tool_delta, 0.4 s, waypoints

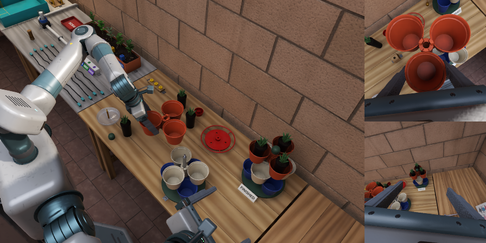R 119 681 287, 57 57 59, 54 29 -79, 128. L -108 996 840, 38 92 11, 27 1 -96, 97. Base. Camera 1340, 2 76 65, 100 -2 0

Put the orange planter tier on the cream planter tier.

R500500500500500500500 L538581516485500531491 B500500500
